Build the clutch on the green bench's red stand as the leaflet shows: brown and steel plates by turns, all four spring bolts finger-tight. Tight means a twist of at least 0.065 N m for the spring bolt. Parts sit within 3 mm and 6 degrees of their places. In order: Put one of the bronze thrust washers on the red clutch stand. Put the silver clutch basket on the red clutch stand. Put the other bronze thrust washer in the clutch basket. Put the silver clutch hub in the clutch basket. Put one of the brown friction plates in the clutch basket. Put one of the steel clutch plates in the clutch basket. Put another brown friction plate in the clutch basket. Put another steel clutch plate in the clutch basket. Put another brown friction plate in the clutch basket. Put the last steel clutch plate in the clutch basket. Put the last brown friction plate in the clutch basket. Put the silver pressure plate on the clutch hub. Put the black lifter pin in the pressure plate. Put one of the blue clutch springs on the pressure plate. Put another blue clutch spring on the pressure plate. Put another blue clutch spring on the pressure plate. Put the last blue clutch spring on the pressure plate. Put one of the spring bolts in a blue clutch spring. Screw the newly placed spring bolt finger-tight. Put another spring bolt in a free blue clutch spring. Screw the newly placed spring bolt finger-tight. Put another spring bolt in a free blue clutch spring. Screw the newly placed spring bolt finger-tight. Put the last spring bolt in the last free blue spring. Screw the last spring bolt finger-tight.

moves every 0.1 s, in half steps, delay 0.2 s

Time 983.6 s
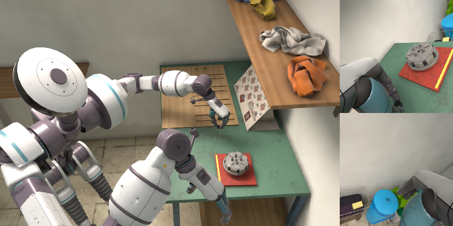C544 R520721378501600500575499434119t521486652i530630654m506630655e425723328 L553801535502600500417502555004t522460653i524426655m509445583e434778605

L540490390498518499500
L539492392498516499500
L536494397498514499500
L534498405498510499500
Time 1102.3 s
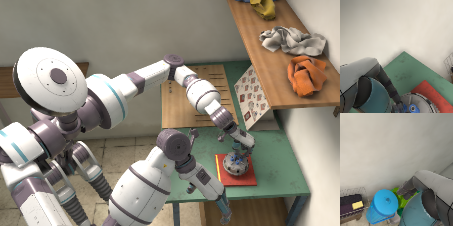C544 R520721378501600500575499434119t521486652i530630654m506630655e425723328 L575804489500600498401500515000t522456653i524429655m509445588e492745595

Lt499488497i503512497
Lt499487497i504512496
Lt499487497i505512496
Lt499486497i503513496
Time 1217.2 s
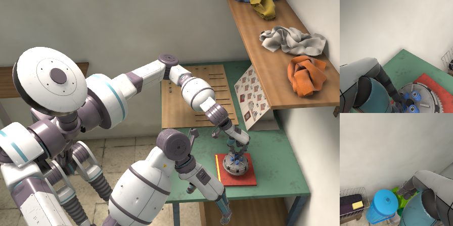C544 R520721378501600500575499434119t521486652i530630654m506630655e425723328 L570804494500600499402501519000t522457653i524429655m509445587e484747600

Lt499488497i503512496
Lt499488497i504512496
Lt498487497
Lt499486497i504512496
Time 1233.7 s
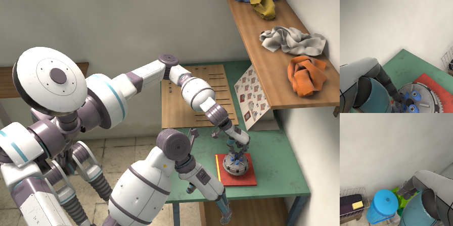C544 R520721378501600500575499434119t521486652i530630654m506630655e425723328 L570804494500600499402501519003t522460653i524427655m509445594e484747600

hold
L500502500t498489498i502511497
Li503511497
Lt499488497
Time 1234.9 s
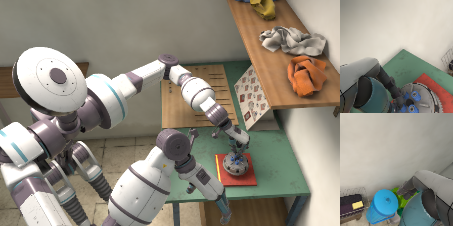C544 R520721378501600500575499434119t521486652i530630654m506630655e425723328 L570804494501600499402501519000t511453654i533436655m509445594e484747600

Lt503506500i497493500
Lt510508500i491491500
Lt513507501i489492501
Lt510503500i491496501
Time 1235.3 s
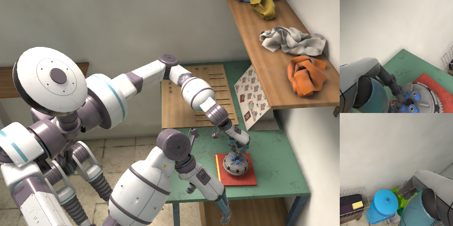C544 R520721378501600500575499434119t521486652i530630654m506630655e425723328 L570804494500600499402501519000t510456653i534432654m509445594e484747600

Lt506496499i496503500
Lt503489498i500511498
Lt502487497i502513497
Lt499488497i502512496
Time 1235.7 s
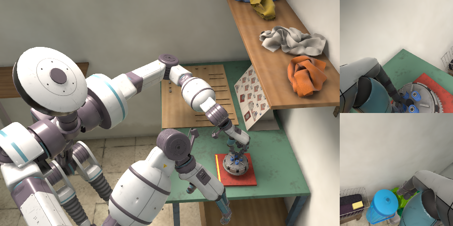C544 R520721378501600500575499434119t521486652i530630654m506630655e425723328 L570804494500600499402501519002t522459653i524428655m509445594e484747600

Lt498489497
Lt498489497i503511496
Lt498488497
Lt498487497i504511497
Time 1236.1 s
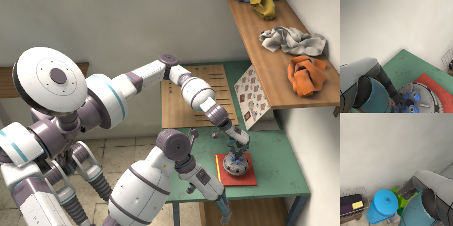C544 R520721378501600500575499434119t521486652i530630654m506630655e425723328 L570804494501600499402501519000t520456653i525431655m509445594e484747600

Lt499486498i504512497
Lt499486498
Li502512497
Lt502487498
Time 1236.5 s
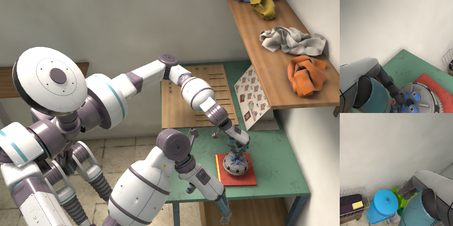C544 R520721378501600500575499434119t521486652i530630654m506630655e425723328 L570804494501600499402501519000t516454654i530433655m509445594e484747600

Lt496499500i503501500
Lt494501500i505498500
L500504500t495502499i504496500
Lt501505499i500493500
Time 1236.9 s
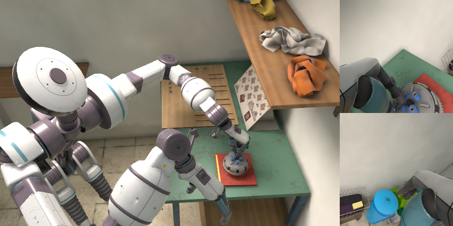C544 R520721378501600500575499434119t521486652i530630654m506630655e425723328 L570804494501600499402501519000t510452654i534436655m509445594e484747600

Lt507508500i493492500
Lt512508500i489491500
Lt511505500i490494501
Lt508499499i495500500
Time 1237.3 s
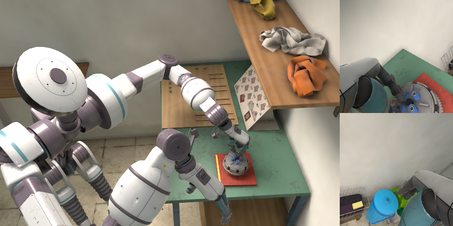C544 R520721378501600500575499434119t521486652i530630654m506630655e425723328 L570804494501600499402501519000t512457653i532431654m509445594e484747600

Lt504492499i499508499
Lt502487497i501513497
Lt499488498i502513497
hold
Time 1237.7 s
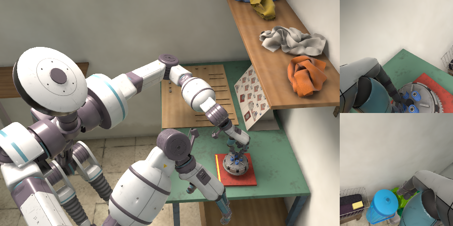C544 R520721378501600500575499434119t521486652i530630654m506630655e425723328 L570804494501600499402501519000t522458653i524429655m509445594e484747600

Lt498489497
Li503511496
Lt499488497i504511496
Lt499487497i504512496
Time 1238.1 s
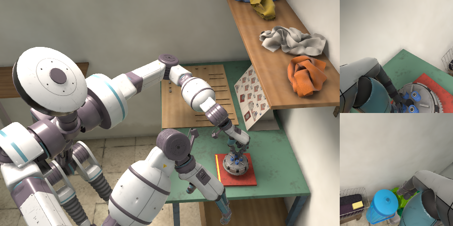C544 R520721378501600500575499434119t521486652i530630654m506630655e425723328 L570804494501600499402501519000t519456653i525431655m509445594e484747600

Lt499486498i503512497
hold
Lt501487498i500512497
Lt496498500i502501500
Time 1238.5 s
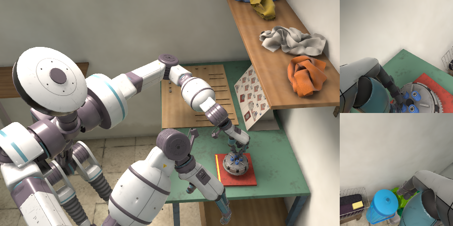C544 R520721378501600500575499434119t521486652i530630654m506630655e425723328 L570804494501600499402501519000t514453653i531434655m509445594e484747600

Lt495500500i505499500
Lt495501500i505497500
Lt499504500i502495500
Lt505507500i496493500
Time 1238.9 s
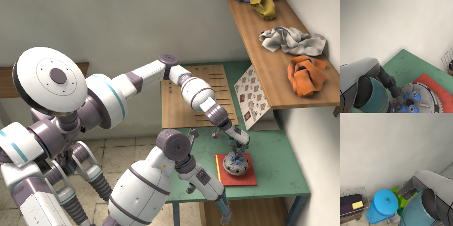C544 R520721378501600500575499434119t521486652i530630654m506630655e425723328 L570804494501600499402501519000t509452654i535435655m509445594e484747600

Lt511508499i491491500
Lt513507500i489492501
Lt509502499i492497500
Lt505495499i497505499
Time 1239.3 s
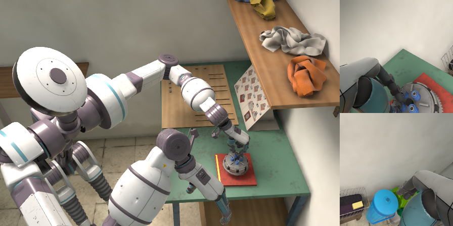C544 R520721378501600500575499434119t521486652i530630654m506630655e425723328 L570804494501600499402501519001t515459653i530429654m509445594e484747600

Lt503488498i501512498
Lt502487498i502513498
Lt499489497i502512497
Lt498489497
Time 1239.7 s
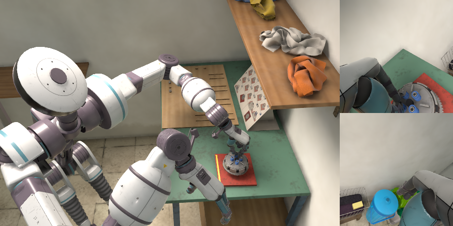C544 R520721378501600500575499434119t521486652i530630654m506630655e425723328 L570804494501600499402501519000t522457653i525430655m509445594e484747600

Lt498489497i503511496
Lt498488497i503511496
Lt499487497i504511496
Lt499486498i503512497
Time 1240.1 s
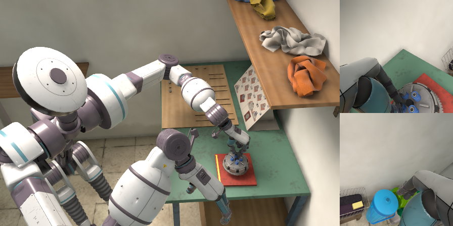C544 R520721378501600500575499434119t521486652i530630654m506630655e425723328 L570804494501600499402501519000t519456653i526431655m509445594e484747600

Li503512497
Lt500486498i501512497
hold
Lt495499500i503500500
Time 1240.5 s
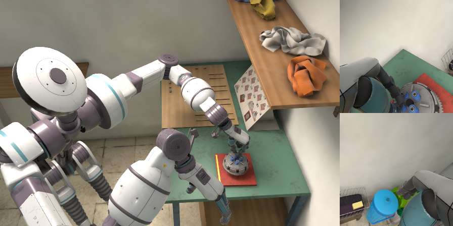C544 R520721378501600500575499434119t521486652i530630654m506630655e425723328 L570804494501600499402501519000t514453654i532434655m509445594e484747600

Lt494501500i505497500
Lt496503499i504495500
Lt502506499i499492500
Lt509508499i493492500
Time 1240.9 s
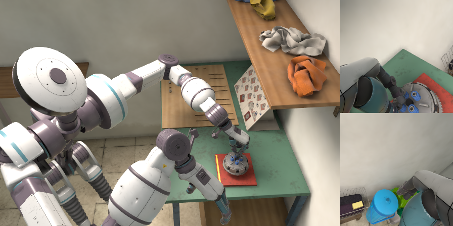C544 R520721378501600500575499434119t521486652i530630654m506630655e425723328 L570804494500600499402501519000t508453654i535435655m509445594e484747600

Lt513508500i489491501
Lt511504500i491494501
Lt507497500i495501500
Lt503490498i499510498
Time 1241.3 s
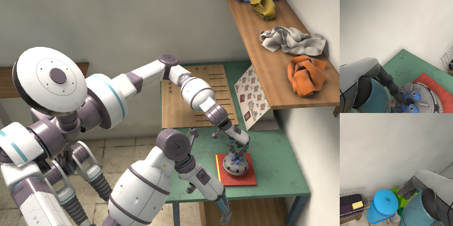C544 R520721378501600500575499434119t521486652i530630654m506630655e425723328 L570804494501600499402501519005t519461653i526426655m509445594e484747600

Lt502486497i502514497
Lt499488497i502513497
hold
L500502500t498489497i502511496
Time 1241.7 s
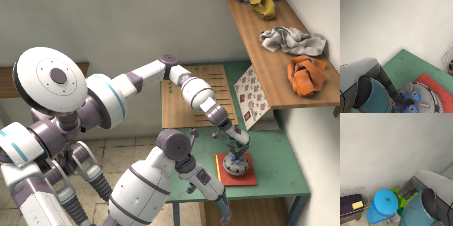C544 R520721378501600500575499434119t521486652i530630654m506630655e425723328 L570804494501600499402501519000t522456653i525430655m509445594e484747600

Lt498488497i503511496
Lt498487497i504511496
Lt498486498i504512497
Lt499486498i504512497
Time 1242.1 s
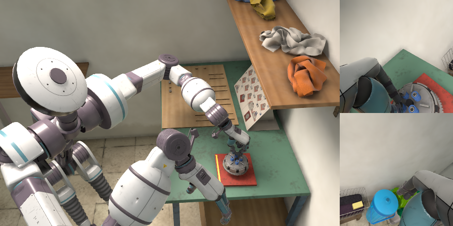C544 R520721378501600500575499434119t521486652i530630654m506630655e425723328 L570804494501600499402501519000t519456653i526431655m509445594e484747600

Lt500486498i502512497
Li501512496
Lt496498500i503501500
Lt495501500i505498500
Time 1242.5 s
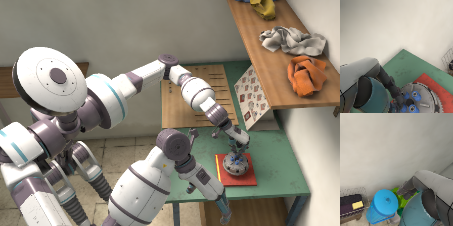C544 R520721378501600500575499434119t521486652i530630654m506630655e425723328 L570804494501600499402501519000t513452654i532435655m509445594e484747600

Lt495502500
Lt500505499i501494500
Lt506507499i495492500
Lt512508499i490491500
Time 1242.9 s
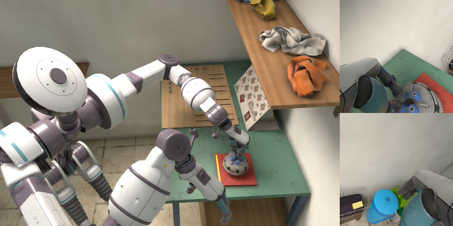C544 R520721378501600500575499434119t521486652i530630654m506630655e425723328 L570804494500600499402501519000t508453654i536434655m509445594e484747600

Lt512507500i489492501
Lt508501500i493498501
Lt504493499i498507499
Lt502487498i501513497
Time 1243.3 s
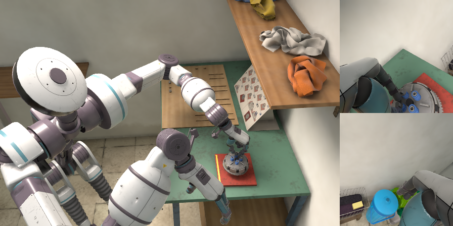C544 R520721378501600500575499434119t521486652i530630654m506630655e425723328 L570804494501600499402501519005t520461653i525425655m509445594e484747600

Lt499487498i502513497
Li502511497
Lt498489497
Lt499489497i503511496
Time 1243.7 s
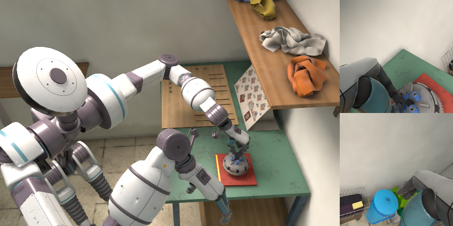C544 R520721378501600500575499434119t521486652i530630654m506630655e425723328 L570804494501600499402501519000t521456653i524430655m509445594e484747600

Lt499488497i504512496
Lt499487497
Lt498486498i503512497
Li502512497
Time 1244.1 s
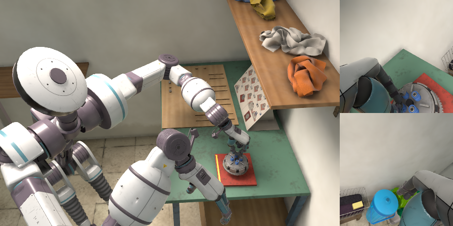C544 R520721378501600500575499434119t521486652i530630654m506630655e425723328 L570804494501600499402501519000t518455653i528432655m509445594e484747600

Lt500486498i501512497
Lt496497499i503502499
Lt494499499i504500500
Lt494501499i506499500
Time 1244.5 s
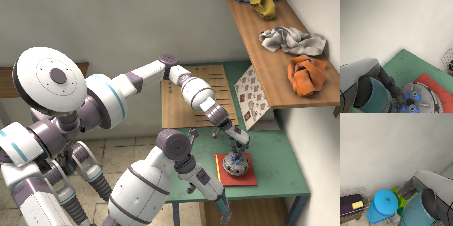C544 R520721378501600500575499434119t521486652i530630654m506630655e425723328 L570804494501600499402501519000t514452654i532434655m509445594e484747600

Lt497503500i503497500
L500502500t503507500i497494500
Lt509508500i491491500
Lt513507500i489491501
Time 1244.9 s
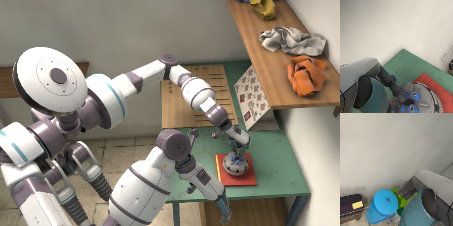C544 R520721378501600500575499434119t521486652i530630654m506630655e425723328 L570804494500600499402501519000t508454653i537434655m509445594e484747600

Lt510503499i491495500
Lt506496499i496503500
Lt503489498i500511498
Lt502486497i502513497
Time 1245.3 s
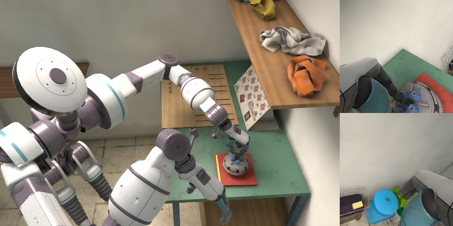C544 R520721378501600500575499434119t521486652i530630654m506630655e425723328 L570804494501600499402501519004t521460653i524426655m509445594e484747600

Lt499488497i502512496
Li502512496
Lt498488497i503512496
Lt498488497i504512496
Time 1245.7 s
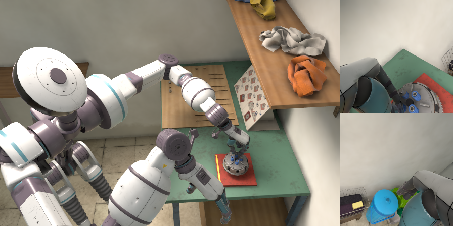C544 R520721378501600500575499434119t521486652i530630654m506630655e425723328 L570804494501600499402501519000t521457653i524430655m509445594e484747600

Lt497487497
Lt498486498i504513497
Lt498486498
Lt499486497i502511497
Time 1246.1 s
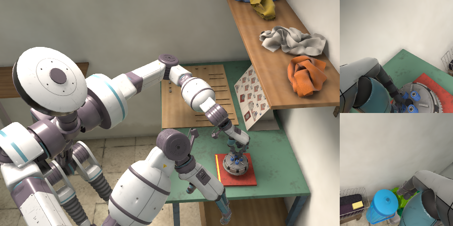C544 R520721378501600500575499434119t521486652i530630654m506630655e425723328 L570804493501600499402501519000t519456653i528432654m509445594e484747600

Lt499486497i500510497
Lt492498499i503498501
Lt490500499i506495501
Lt491501499i505493501
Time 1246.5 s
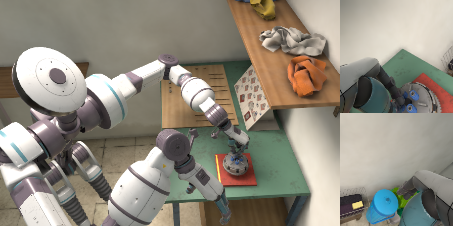C544 R520721378501600500575499434119t521486652i530630654m506630655e425723328 L569804493500600499402501519000t517452654i532439654m509445594e484747600

Lt499504500i501491501
Lt507508500i494491500
L500498500t512508500i489491501
Lt512505500i490493501
